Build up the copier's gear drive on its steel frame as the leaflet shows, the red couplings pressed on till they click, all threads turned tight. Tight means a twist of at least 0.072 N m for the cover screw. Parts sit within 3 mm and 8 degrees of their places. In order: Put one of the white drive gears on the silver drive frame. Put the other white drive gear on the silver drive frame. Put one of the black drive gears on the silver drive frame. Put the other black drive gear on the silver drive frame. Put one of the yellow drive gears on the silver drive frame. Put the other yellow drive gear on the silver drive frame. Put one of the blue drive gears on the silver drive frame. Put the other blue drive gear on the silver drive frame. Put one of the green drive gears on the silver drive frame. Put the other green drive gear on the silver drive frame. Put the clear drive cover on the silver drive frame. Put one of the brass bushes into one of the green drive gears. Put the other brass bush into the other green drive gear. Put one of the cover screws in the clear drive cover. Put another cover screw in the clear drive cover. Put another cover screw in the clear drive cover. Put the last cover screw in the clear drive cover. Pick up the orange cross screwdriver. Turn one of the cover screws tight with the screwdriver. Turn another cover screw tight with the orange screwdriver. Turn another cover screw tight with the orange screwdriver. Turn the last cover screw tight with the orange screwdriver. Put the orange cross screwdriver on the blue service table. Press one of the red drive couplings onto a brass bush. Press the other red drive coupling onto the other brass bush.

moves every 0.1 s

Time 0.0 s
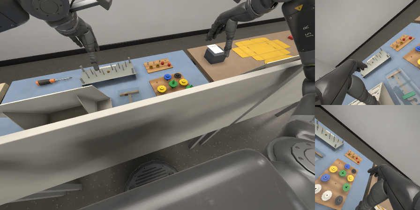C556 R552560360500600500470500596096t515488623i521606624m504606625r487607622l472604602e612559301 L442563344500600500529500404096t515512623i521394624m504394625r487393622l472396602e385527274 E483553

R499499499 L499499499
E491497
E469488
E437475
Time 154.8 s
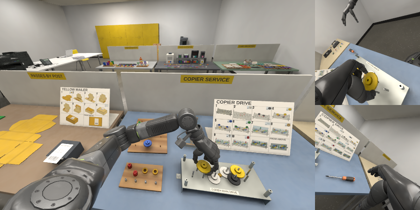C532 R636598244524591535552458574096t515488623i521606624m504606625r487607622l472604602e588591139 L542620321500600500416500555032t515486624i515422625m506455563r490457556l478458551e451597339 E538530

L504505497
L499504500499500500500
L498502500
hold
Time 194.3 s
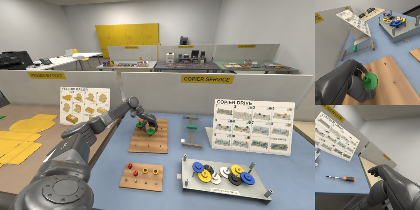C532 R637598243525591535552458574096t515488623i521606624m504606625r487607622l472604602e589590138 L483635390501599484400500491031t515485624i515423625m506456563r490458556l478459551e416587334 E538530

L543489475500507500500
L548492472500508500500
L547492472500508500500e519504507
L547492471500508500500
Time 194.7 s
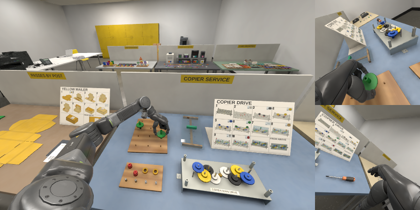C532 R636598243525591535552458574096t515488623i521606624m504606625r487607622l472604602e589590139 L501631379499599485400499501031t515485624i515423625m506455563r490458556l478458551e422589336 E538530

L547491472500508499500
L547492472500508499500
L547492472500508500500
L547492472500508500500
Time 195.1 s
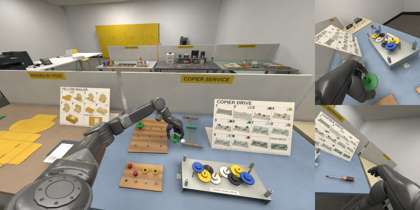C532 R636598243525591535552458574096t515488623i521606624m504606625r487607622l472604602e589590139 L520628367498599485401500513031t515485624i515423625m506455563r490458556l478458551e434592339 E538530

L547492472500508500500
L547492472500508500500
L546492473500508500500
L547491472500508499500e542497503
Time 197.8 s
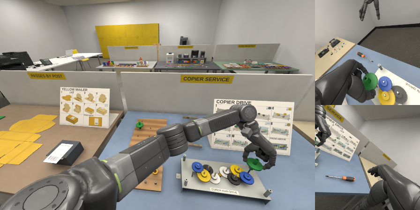C532 R636598244524591535552458574096t515488623i521606624m504606625r487607622l472604602e588590139 L593618323492599487416500555031t515485624i515423625m506455563r490458556l478458551e505581324 E538530

hold
hold
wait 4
L499499501
L500499502500500501500
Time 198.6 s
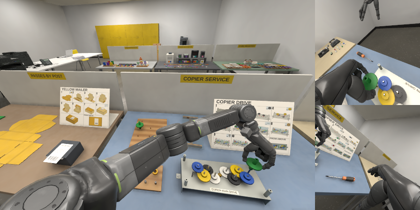C532 R636598244524591535552458574096t515488623i521606624m504606625r487607622l472604602e588590139 L593618323492599487416500555031t515485624i515423625m506455563r490458556l478458551e505581325 E538530

hold
L500501500
L499503500e500498501
L499504500e499498502
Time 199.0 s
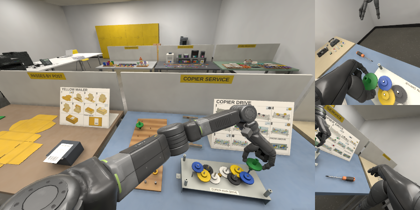C532 R636598244524591535552458574096t515488623i521606624m504606625r487607622l472604602e588590139 L593619323491599487416499555031t515485624i515423625m506455563r490458556l478458551e506581324 E538530

L498503501e499498502
hold
hold
hold
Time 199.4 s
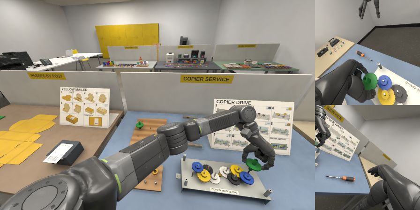C532 R636598244524591535552458574096t515488623i521606624m504606625r487607622l472604602e588590139 L593620323491599487416499555031t515485624i515423625m506455563r490458556l478458551e505580325 E538530

hold
L499506500
L499514500
L498518500
L499517500e499503499
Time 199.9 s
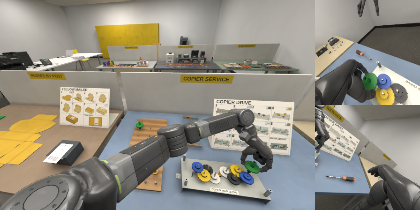C532 R636598244524591535552458574096t515488623i521606624m504606625r487607622l472604602e588590139 L593625323491599487416499555031t515485624i515423625m506455563r490458556l478458551e505582324 E538530

L499515500
L499510501
L498506501
L498503501t501488498i501512498
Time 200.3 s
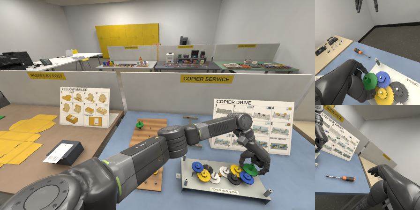C532 R636598244524591535552458574096t515488623i521606624m504606625r487607622l472604602e588590139 L593630323491599487416499555031t515485624i515423625m506455563r490458556l478458551e505583324 E538530

Lt500496500i500504500
Lt500501500i500499500
L499499500t499502500
Lt499502500i500499500
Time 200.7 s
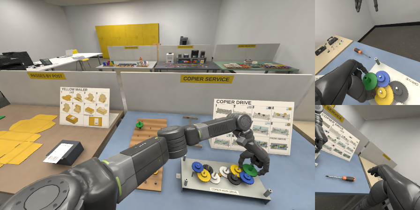C532 R636598244524591535552458574096t515488623i521606624m504606625r487607622l472604602e588590139 L593630323491599487416499555033t516486625i515420625m506455563r490458556l478458551e505583324 E538530

Lt500503500i500499500
Lt500503500i500498500
Li500498500
Lm500501503r500501502l500501501
Lm500501507r500503503l500500503
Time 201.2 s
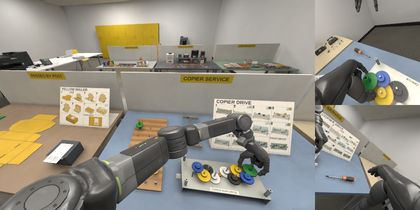C532 R636598244524591535552458574096t515488623i521606624m504606625r487607622l472604602e588590139 L593630323491599487416499555037t515489625i515418625m506455564r490458556l478459551e505583324 E538530

Lm500502507r500501506l500501503
Lt500499500m500500506r500501504l501502506
Lm500500504r500500503l501501503
Lm500500503r500500502l500500503
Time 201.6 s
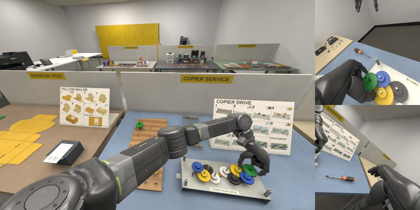C532 R636598244524591535552458574096t515488623i521606624m504606625r487607622l472604602e588590139 L593630323491599487416499555037t515489625i515418625m506456572r490460562l478460557e505583324 E538530

L499496500m500500502r500500502l500500502
L499491500r500500502
L499481500r500500502
L498472500r500500502l501500501
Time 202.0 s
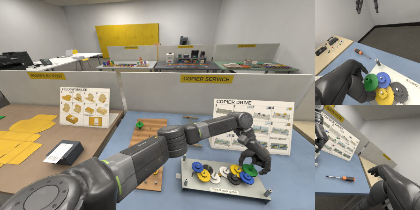C532 R636598244524591535552458574096t515488623i521606624m504606625r487607622l472604602e588590139 L593627323491599487416499555036t515489625i515418625m506457574r490460564l478460559e505582324 E538530

L493470504500499499500t500503500i500497500
L485475510500497500500
L473486518500494500500e470501523
L462496525500491500500e457507527
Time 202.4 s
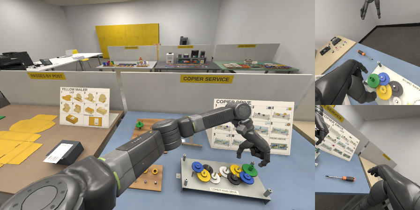C532 R636598244524591535552458574096t515488623i521606624m504606625r487607622l472604602e588590139 L588617327492599487414499551040t515491625i515415625m506457574r490460566l479460559e498580331 E538530

L453503530499489500500
L452504531499489500500
L453504531500489500500
L453504531500489500500
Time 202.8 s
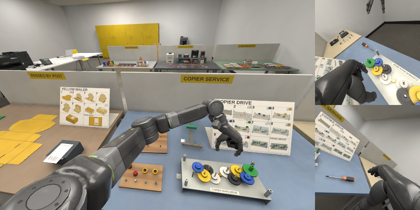C532 R636598244524591535552458574096t515488623i521606624m504606625r487607622l472604602e588590139 L570619339494599486407500537040t515491625i515415625m506457574r490460566l479460559e477585340 E538530

L452504531500489500500
L451505532500489500500e450502508
L452504532499489500500e452499506
L453504531499489500500
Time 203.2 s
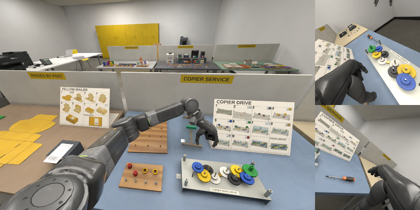C532 R636598243524591535552458574096t515488623i521606624m504606625r487607622l472604602e588590139 L551621352497599485402500522040t515491625i515415625m506457574r490460566l479460559e457587343 E538530

L452505532500488500500
L452505532500488500500
L452504532500489500500
L453504531500489500500
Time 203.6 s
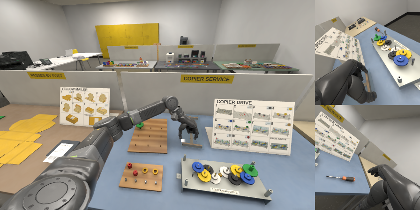C532 R636598243524591535552458574096t515488623i521606624m504606625r487607622l472604602e588590139 L531623365500599484400500505040t515491625i515415625m506457574r490460566l479460559e439586343 E538530

L453505531500489500500
L452505531500489501500
L453505532500489501500e470491493
L453504532500489500500e473490493
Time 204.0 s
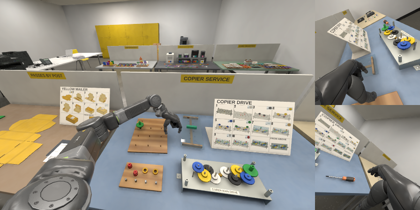C532 R636597243525591535552458574096t515488623i521606624m504606625r487607622l472604602e589590139 L512625378502599485401500489040t515491625i515415625m506457574r490460566l479460559e426584340 E538530

L452505532500488500500e474491492
L453505531500488500500
L453505531500489500500
L453504531500489500500
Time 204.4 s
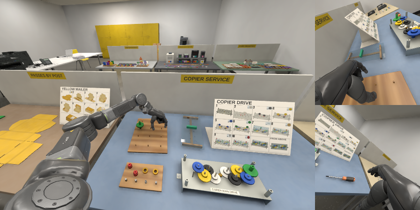C532 R636598243525591535552458574096t515488623i521606624m504606625r487607622l472604602e589590139 L493627391505599485404500473040t515491625i515415625m506457574r490460566l479460559e417581337 E538530

L453505531500489500500
L453505532500488500500
L454505531500489500500
L453504531500488501500
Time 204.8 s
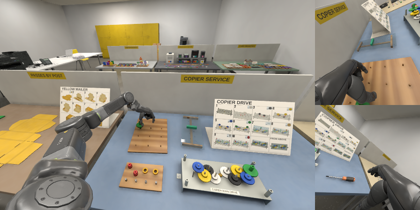C532 R636598243525591535552458574096t515488623i521606624m504606625r487607622l472604602e589590138 L474629404508599486409501458040t515491625i515415625m506457574r490460566l479460559e413580335 E538530

L460505526500490501500
L471506520501493500500
L483508512501496500500
L493507506
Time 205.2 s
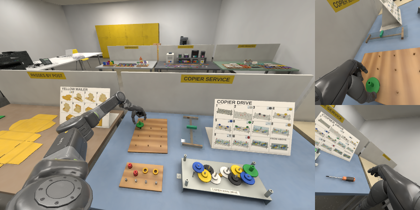C532 R636597243525591535552458574096t515488623i521606624m504606625r487607622l472604602e589590138 L461632413509599487415501448040t515491625i515415625m506457574r490460566l479460559e414581335 E538530

L499505502
L501503500
hold
hold
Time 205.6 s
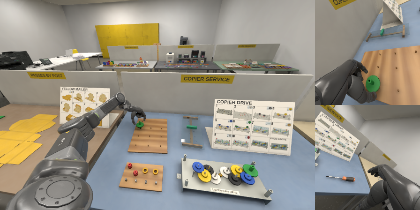C532 R636598243525591535552458574096t515488623i521606624m504606625r487607622l472604602e589590138 L460634413509599487415501448040t515491625i515415625m506457574r490460566l479460559e415581335 E538530

hold
hold
L501499500
L502499500
L503499500
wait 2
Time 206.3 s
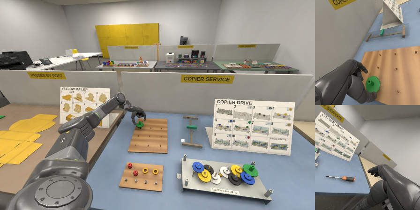C532 R636598243525591535552458574096t515488623i521606624m504606625r487607622l472604602e589590138 L461634413509599487415501448040t515491625i515415625m506457574r490460566l479460559e415581336 E538530

L500500499
hold
hold
hold
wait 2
